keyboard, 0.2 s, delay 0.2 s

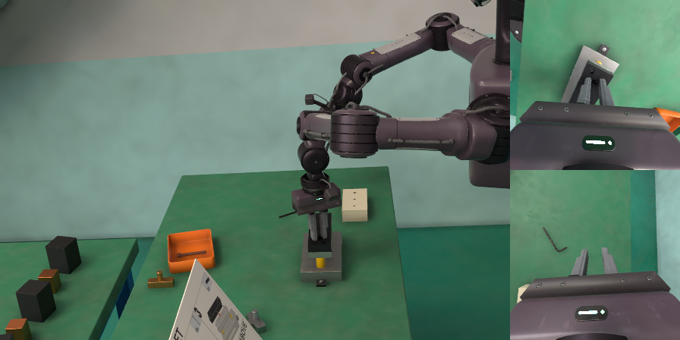R 80 895 2145, -53 81 23, 0 -28 96, 26. L 68 940 1699, 0 100 0, -96 0 -28, 15. Base. Camera 1053, -4 41 91, 100 9 0

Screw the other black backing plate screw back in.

L> f1 x15
